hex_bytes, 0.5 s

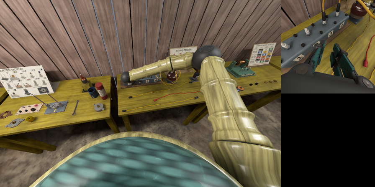R -12 615 667, 40 70 59, 70 18 -69, 26. Base. Camera 1549, 0 77 64, 100 0 0

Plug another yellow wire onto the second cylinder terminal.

59A8766C26554449BD78F800800800
